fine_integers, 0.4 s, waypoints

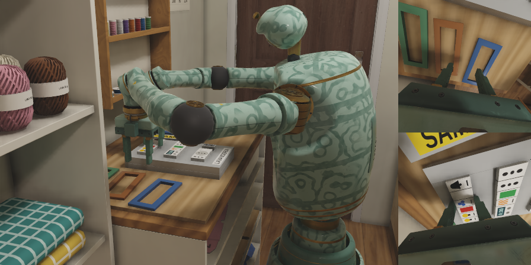R 560 83 70, 0 22 -98, -100 0 0, 43. L 496 321 108, 0 0 -100, -100 0 0, 53. Base. Camera 4 1291 532, 29 -90 -31, -95 -31 0
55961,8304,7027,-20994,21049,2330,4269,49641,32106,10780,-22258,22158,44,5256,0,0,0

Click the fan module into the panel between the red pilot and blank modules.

56035,8331,7662,-21060,21108,2348,5269,49687,32124,10735,-22270,22162,52,5256,1,-2,-1
